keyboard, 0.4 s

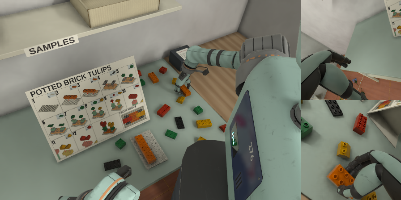R 203 850 822, 30 94 16, -83 34 -44, 29, tips 13 15 104, 20 58 105, 6 56 106. L -137 570 154, 0 100 0, 99 0 -16, 81, tips 13 10 103, 18 -89 104, 3 -90 105. Base. Camera 1630, 3 75 66, 100 -4 0

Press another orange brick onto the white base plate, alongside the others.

R> r1 x3 thumb 0 1 0 index 0 -2 0 middle 0 2 -1
